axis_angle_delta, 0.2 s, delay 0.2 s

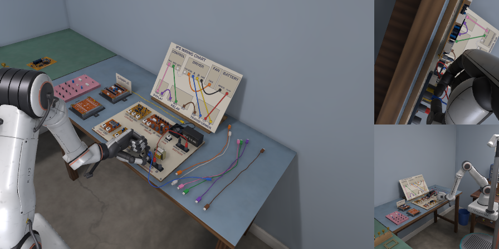R 622 122 866, 55 -78 -31, 81 59 -4, 0, tips 24 52 155, 26 79 157, 9 64 89, -14 62 79, -31 60 72. Base. Camera 89 -397 1719, 62 42 -66, 63 -77 11

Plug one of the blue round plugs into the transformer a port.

position: -0.9 1.3 1.6; rotation: 0.99 0.17 -0.02 0.3; gripper: 0.9; thumb: 0.1 -0.6 0.0; index: -0.1 0.8 -0.1; middle: 0.0 0.0 0.9; ring: 0.0 -0.3 0.6; little: 0.1 -0.4 0.9
base: 0.0 0.0 0.0
